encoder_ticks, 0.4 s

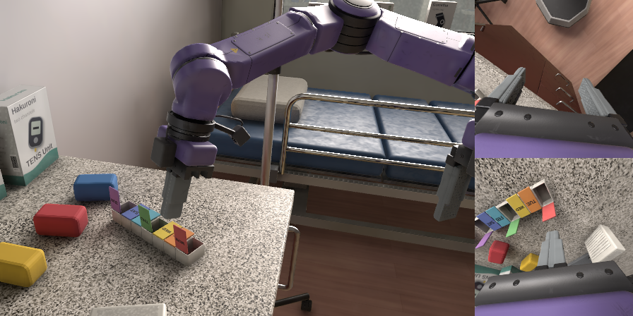R joints 113 47 57 76 86 76 167, 643 -321 122, 25 7 -97, -27 96 0, 0. L joints 122 16 81 108 90 98 -123, 357 -31 215, 0 0 -100, 0 100 0, 94. Torso joints 791. Camera 752 189 478, -35 -82 -45, -93 37 4
3333,2579,2699,2914,3026,2909,3945,0,3441,2235,2968,3278,3072,3164,648,94,791

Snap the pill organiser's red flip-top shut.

3285,2573,2700,2903,3026,2858,3970,0,3442,2234,2969,3279,3072,3164,650,94,791
